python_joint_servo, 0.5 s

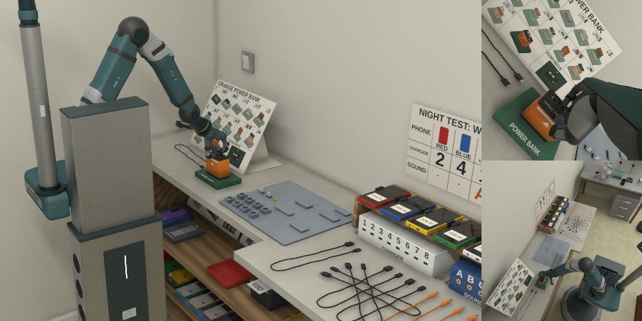R joints 86 24 128 -13 -6, 105 -490 93, -6 -7 -100, 15 -99 6, 12, tips 17 28 104, 17 67 107, 6 43 74. Torso joints 665. Base. Camera -1744 605 960, 78 -50 -38, -54 -84 0
arm.servo_j([1.502, 0.426, 2.242, -0.232, -0.102])
arm.gripper.move(0.012)
arm.move_thumb(0.017, 0.028, 0.104)
arm.move_index(0.017, 0.067, 0.107)
arm.move_middle(0.006, 0.043, 0.074)
torso.move(0.665)
base.move(0.000, 0.000, 0.000)

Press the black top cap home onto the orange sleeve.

arm.servo_j([1.505, 0.398, 2.247, -0.207, -0.108])
arm.gripper.move(0.006)
arm.move_thumb(0.017, 0.032, 0.105)
arm.move_index(0.018, 0.063, 0.106)
arm.move_middle(0.006, 0.043, 0.069)
torso.move(0.664)
